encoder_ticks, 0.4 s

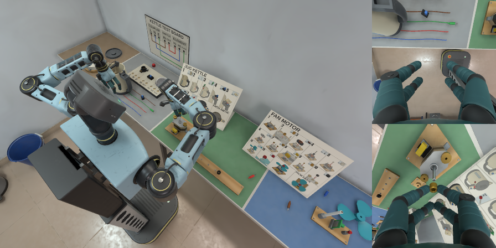R joints 93 -2 -99 79 77 -94 36, 480 40 174, 25 -25 -93, 71 71 0, 11, tips 19 -14 131, 19 13 131, -19 7 129, -19 -7 129. L joints 98 111 -79 134 -78 100 -65, 293 401 271, 7 -5 -100, 2 -100 5, 46, tips 19 31 131, 19 -31 131, -19 -31 131, -19 31 131. Torso joints 686. Base. Camera -11 -386 1020, 43 35 -83, 66 -76 2
3101,2028,924,2946,2926,983,2459,11,19,-14,131,19,13,131,-19,7,129,-19,-7,129,3160,3314,1145,3570,1157,3186,1306,46,19,31,131,19,-31,131,-19,-31,131,-19,31,131,686,0,0,2048

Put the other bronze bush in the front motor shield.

3091,2024,915,2938,2918,993,2458,0,19,-9,129,19,3,128,-19,4,128,-19,-4,128,3160,3314,1145,3570,1157,3186,1306,46,19,31,131,19,-31,131,-19,-31,131,-19,31,131,686,0,0,2048
